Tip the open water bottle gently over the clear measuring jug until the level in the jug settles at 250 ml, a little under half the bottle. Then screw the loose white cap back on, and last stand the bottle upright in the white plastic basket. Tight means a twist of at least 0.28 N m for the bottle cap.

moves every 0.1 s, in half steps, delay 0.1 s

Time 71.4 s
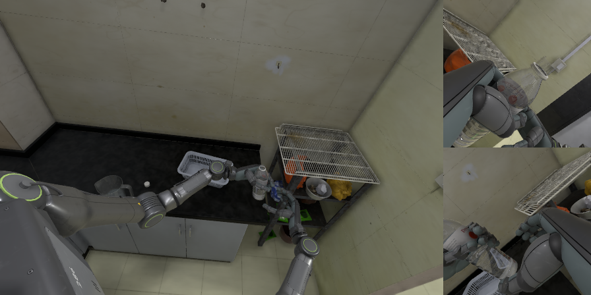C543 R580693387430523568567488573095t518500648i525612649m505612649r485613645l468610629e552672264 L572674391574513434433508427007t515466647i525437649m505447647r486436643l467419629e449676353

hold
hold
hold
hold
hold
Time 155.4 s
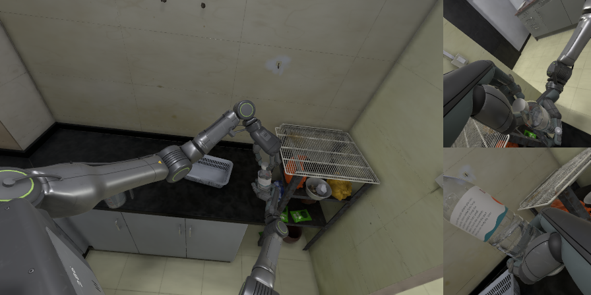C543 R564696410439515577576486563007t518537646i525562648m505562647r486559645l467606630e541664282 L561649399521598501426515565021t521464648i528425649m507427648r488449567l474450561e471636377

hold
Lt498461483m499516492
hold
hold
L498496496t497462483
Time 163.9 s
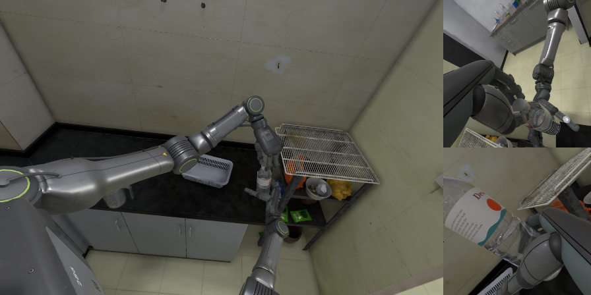C543 R565696409438516577576487564102t518492648i525612649m505612649r485613645l467623622e541665281 L561649399521598501449510586021t520464648i528425649m507427648r488449566l474450560e477624378

R539486444t500501500 Lt500472490m500512494
R551482430
R558480420t500499500 Lt502470489m500514493
R563480415t500499500 Lt504470489m500515493
R561480417 Lt505469488i496516494m499516492
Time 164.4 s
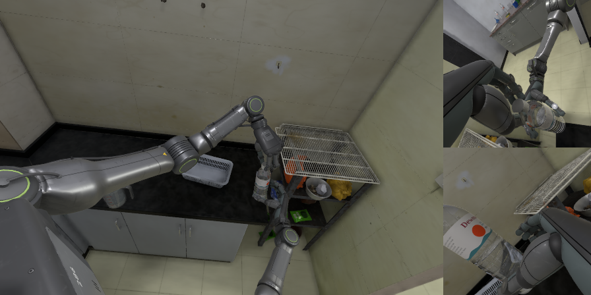C543 R575693397438516577576487564102t518493648i525612649m505612649r485613645l467623622e544673269 L561649399521598501449510586021t517464648i529427649m508426649r488448566l474450560e477624378

R556482424t500501500 Lt505468488
R544484437t500502500 Li496517494
R532488452t500503500 Lt505467488m500517492
R520490468t500503500 Lt505466487
R510494481t500503500 Lt505465486i497519493m500517491
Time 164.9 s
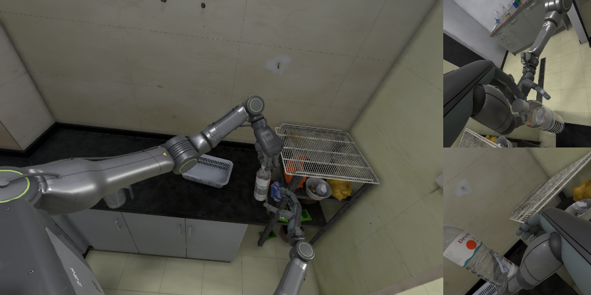C543 R584691386438516577576487564099t518496648i525612649m505612649r485613645l467623622e548677260 L562649399521598501449510586021t518464648i528426649m508426649r488448566l474450560e477624378

hold
Rt500502500 Lt504464485m498518491
Rt500502500 Lt505463485
Lt505462484i497520492
Lm500519490
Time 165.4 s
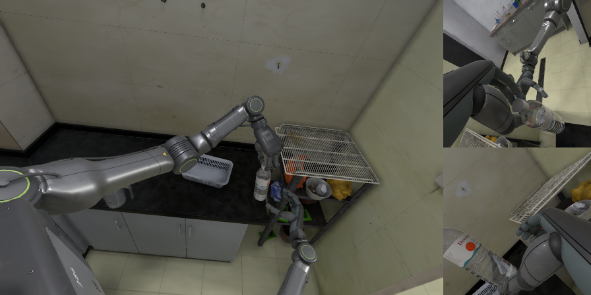C543 R584691385438516577576487564095t518499648i525612649m505612649r485613645l467623622e548677259 L562649399521598501449510586020t518464648i528426649m506426649r488448566l474450560e477624378

hold
Rl500499501
R498498500
Rl500498501
Rl500498501
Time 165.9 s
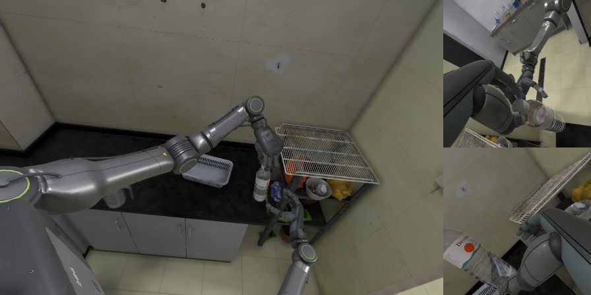C543 R584691385438516577576487564095t518499648i525612649m505612649r485613645l467622623e548677259 L562649399521598501449510586021t518464648i529427649m508426649r488448566l474450560e477624378

Rl500498501
R496498498l500498501
Rl500498501
Rl500498501
Rl500498501
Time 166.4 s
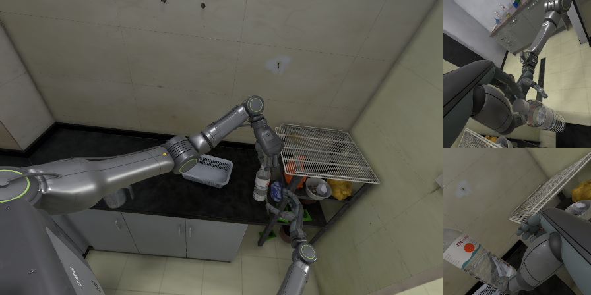C543 R584691385438516577576487564095t518499648i525612649m505612649r485613645l467618625e548677259 L562649399521598501449510586021t518464648i529427649m508426649r488448566l474450560e477624378

Rl500498501
Rl500497501
Rl501497501
Rl501497502
Rl500499501
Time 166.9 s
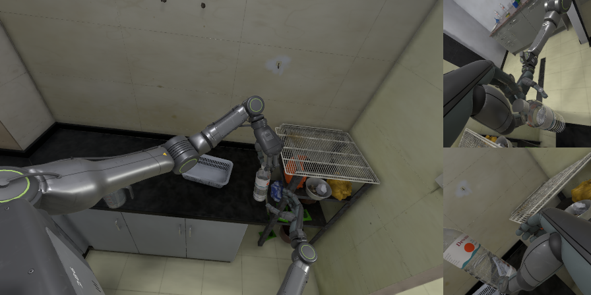C543 R584691385438516577576487564095t518499648i525612649m505612649r485613645l467615626e548677259 L562649399521598501449510586021t518464648i529427649m508426649r488448566l474450560e477624378

hold
hold
hold
Lt506462484
hold
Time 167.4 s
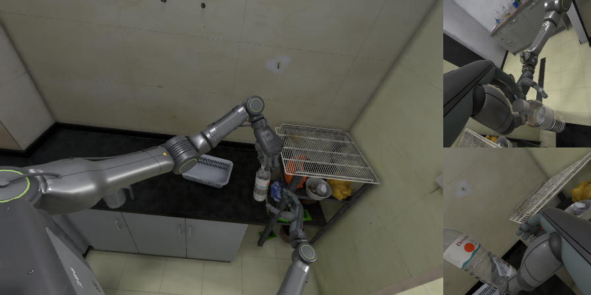C543 R584691385438516577576487564095t518499648i525612649m505612649r485613645l467614627e548677259 L562649399521598501449510586021t518464648i529427649m508426649r488448566l474450560e477624378

hold
hold
hold
hold
hold
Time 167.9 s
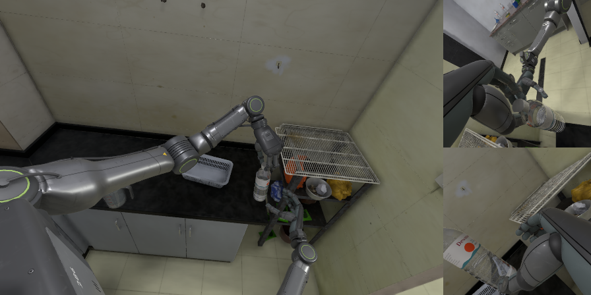C543 R584691385438516577576487564095t518499648i525612649m505612649r485613645l467614627e548677259 L562649399521598501449510586021t518464648i529427649m508426649r488448566l474450560e477624378

hold
hold
hold
hold
hold
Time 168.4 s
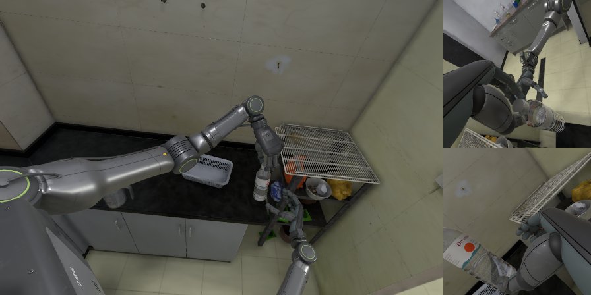C543 R584691385438516577576487564095t518499648i525612649m505612649r485613645l467614627e548677259 L562649399521598501449510586021t518464648i529427649m508426649r488448566l474450560e477624378

hold
hold
hold
hold
Lt507462484
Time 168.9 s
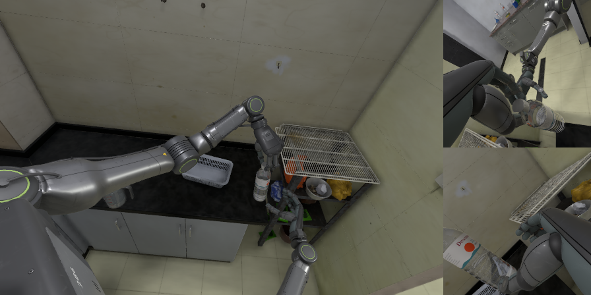C543 R584691385438516577576487564095t518499648i525612649m505612649r485613645l467614627e548677259 L562649399521598501449510586021t518464648i529427649m508426649r488448566l474450560e477624378

hold
hold
hold
hold
hold
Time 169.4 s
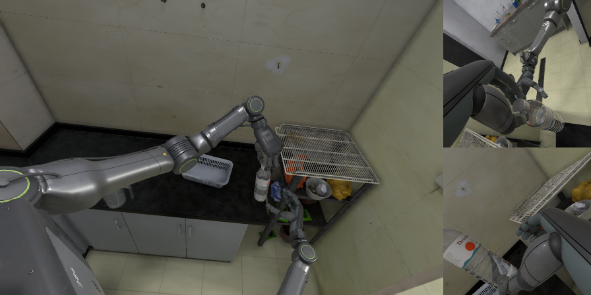C543 R584691385438516577576487564095t518499648i525612649m505612649r485613645l467614627e548677259 L562649399521598501449510586021t520465648i529426649m508427648r488448566l474450560e477624378

hold
hold
hold
Lt504461483m498518491
hold
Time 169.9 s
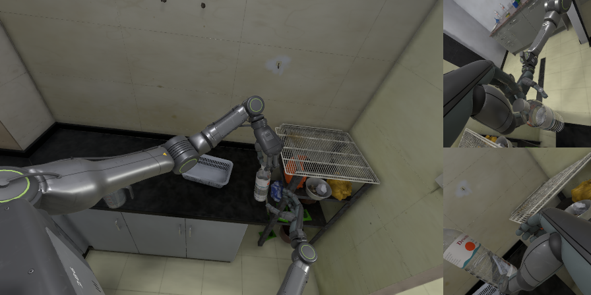C543 R584691385438516577576487564095t518499648i525612649m505612649r485613645l467614627e548677259 L562649399521598501449510586021t520465648i529426649m508427648r488448566l474450560e477624378

hold
hold
Lt504462484
hold
hold
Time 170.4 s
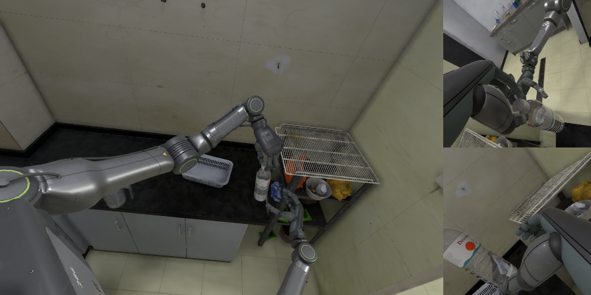C543 R584691385438516577576487564095t518499648i525612649m505612649r485613645l467614627e548677259 L562649399521598501449510586020t520464648i529426649m507426648r488448566l474450560e477624378

hold
hold
hold
hold
hold
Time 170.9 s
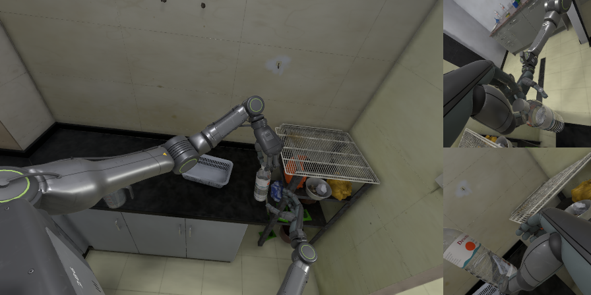C543 R584691385438516577576487564095t518499648i525612649m505612649r485613645l467614627e548677259 L562649399521598501449510586020t520464648i529426649m507426648r488448566l474450560e477624378

Lt503462484
hold
L496496502
L489496507500498500500
L482498514500492500500
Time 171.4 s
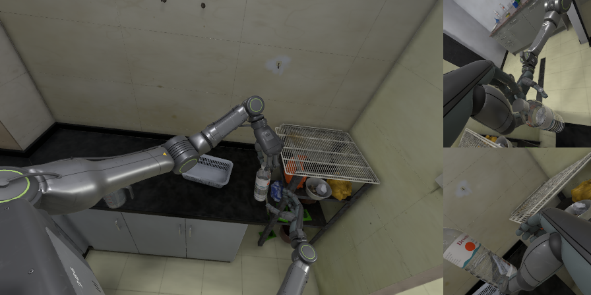C543 R584691385438516577576487564095t518499648i525612649m505612649r485613645l467614627e548677259 L561649399521598501449510586020t519464648i529426649m507426648r488448566l474450560e477624378

L471500525500488500500
L459504537498480502500
L447504552498476504500
L438506565498470504500
L426510578497464506500
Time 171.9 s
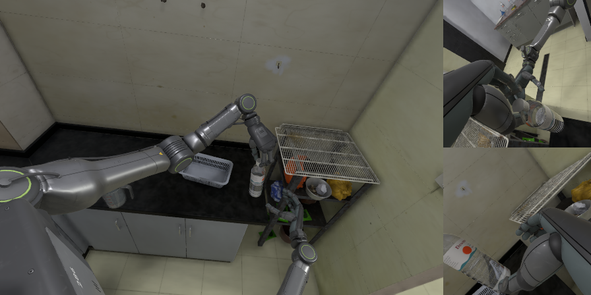C543 R584691385438516577576487564095t518499648i525612649m505612649r485613645l467614627e548677259 L554650407519598502439510579020t519464648i529426649m507426648r488448566l474450560e470628382

L417512587497460506500
L412516592497456506500
L410516596497456506500
L410522596497456506500
L410524596497458506500
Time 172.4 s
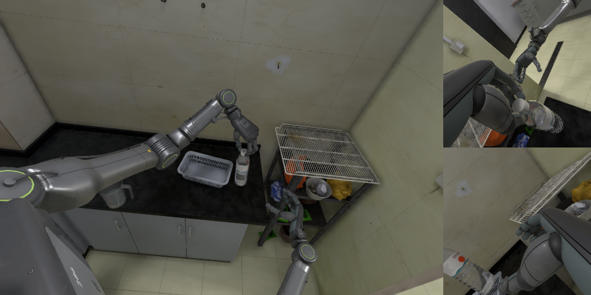C543 R584691385438516577576487564095t518499648i525612649m505612649r485613645l467614627e548677259 L540653423514599505421509561020t519464648i529426649m507426648r488448566l474450560e458632388

L410530594497460506500
L410532592497460506500
L412536592497462506500
L412540590499462508500
L414542590499464506500
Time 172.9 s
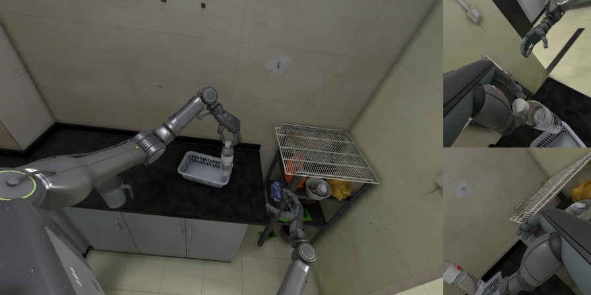C543 R584691385438516577576487564095t518499648i525612649m505612649r485613645l467614627e548677259 L521660443508600505407506536020t519464648i529426649m507426648r488448566l474450560e441635395

L417542587499466506500
L424540579499468506500
L431536572500472504500
L442530559500476504500
L452524547500480502500
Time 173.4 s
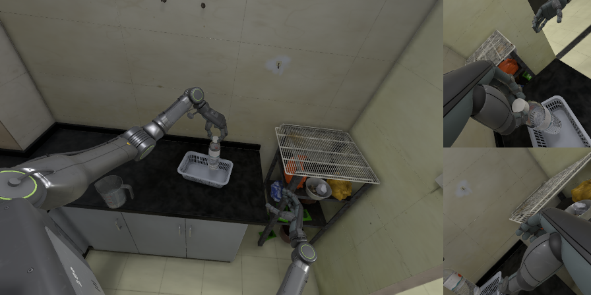C543 R584691385438516577576487564095t518499648i525612649m505612649r485613645l467614627e548677259 L507669459504600505401503516020t519464648i529426649m507426648r488448566l474450560e432634398

L466516534500486502500
L475510523502490502500
hold
hold
hold
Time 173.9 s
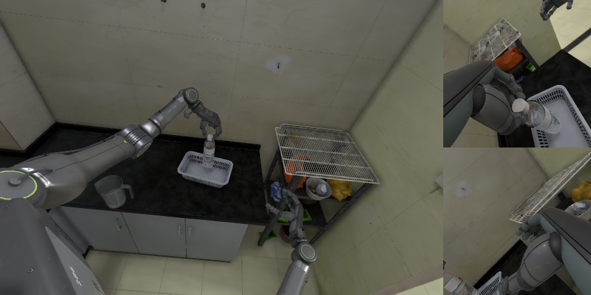C543 R584691385438516577576487564095t518499648i525612649m505612649r485613645l467614627e548677259 L502671464502600505400502509020t519464648i529426649m507426648r488448566l474450560e430633399

hold
hold
hold
hold
L501494494
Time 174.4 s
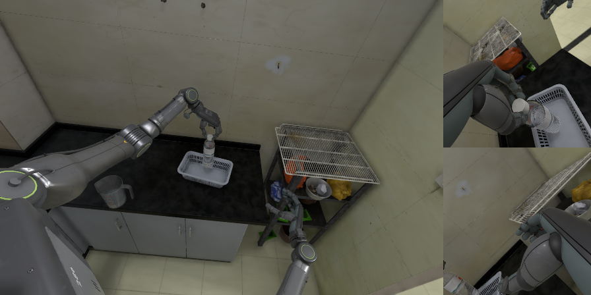C543 R584691385438516577576487564095t518499648i525612649m505612649r485613645l467614627e548677259 L502672464502600505400502509020t519464648i529426649m507426648r488448566l474450560e430633399

Lt503462484i496521492
hold
hold
hold
hold
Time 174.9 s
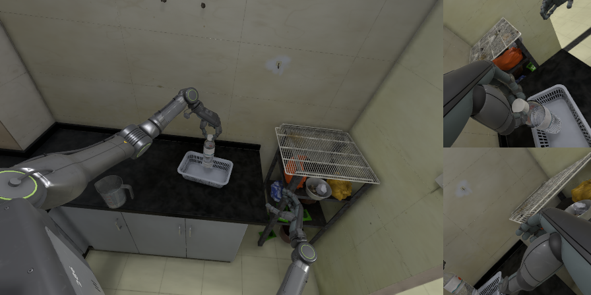C543 R584691385438516577576487564095t518499648i525612649m505612649r485613645l467614627e548677259 L502671464502600505400502509020t517464648i529426649m507426648r488448566l474450560e430633399

hold
L500506496
L500518496
L500540496
L498558498
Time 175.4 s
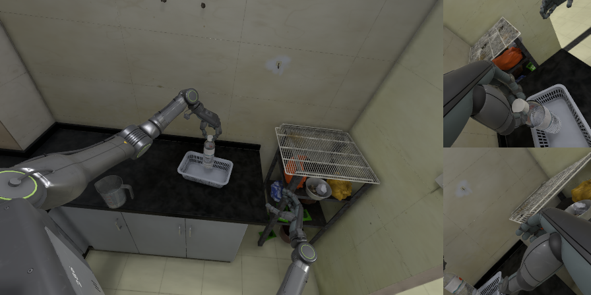C543 R584691385438516577576487564095t518499648i525612649m505612649r485613645l467614627e548677259 L502673464502600505400502509020t517464648i529426649m507426648r488448566l474450560e430633399

L498574498
L498582496
L500582496
L501576494
L499560494
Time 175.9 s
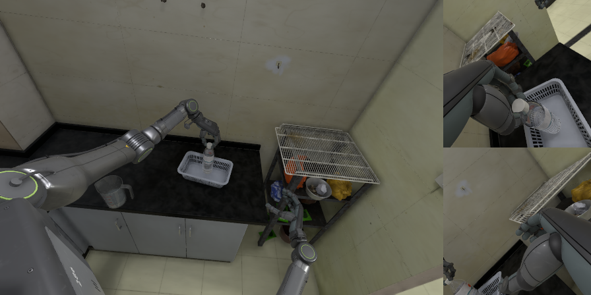C543 R584691385438516577576487564095t518499648i525612649m505612649r485613645l467614627e548677259 L502688464502600505400502509020t517464648i529426649m507426648r488448566l474450560e431637397

L498544496
L498532496
L498522496
L500512496
hold
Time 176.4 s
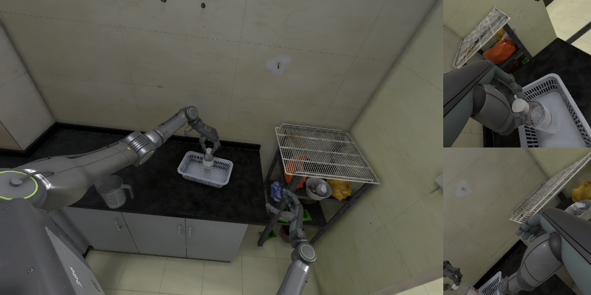C543 R584691385438516577576487564095t518499648i525612649m505612649r485613645l467614627e548677259 L502697464502600505400502509020t517464648i529426649m507426648r488448566l474450560e433639395

hold
hold
hold
L498498496
hold
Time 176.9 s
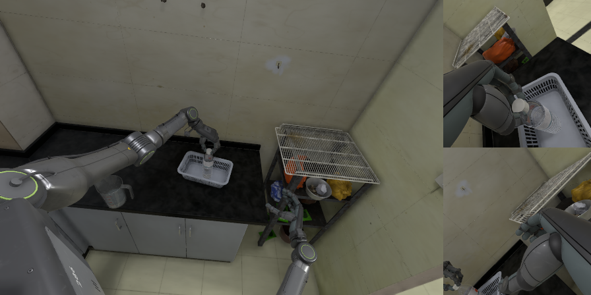C543 R584691385438516577576487564095t518499648i525612649m505612649r485613645l467614627e548677259 L502697464502600505400502509020t517464648i529426649m507426648r488448566l474450560e434639395

L498500496t505462484i495521492
hold
hold
hold
hold
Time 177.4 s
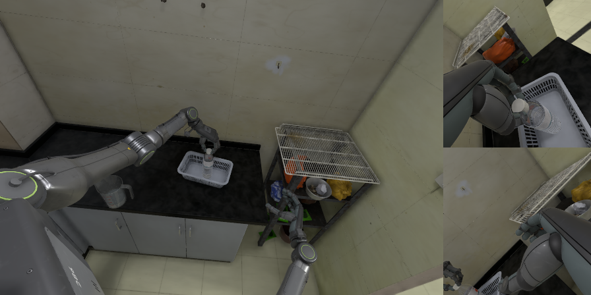C543 R584691385438516577576487564095t518499648i525612649m505612649r485613645l467614627e548677259 L502698464502600505400502509021t518464648i527426649m507426648r488448566l474450560e434639395

hold
L498502496
hold
hold
hold
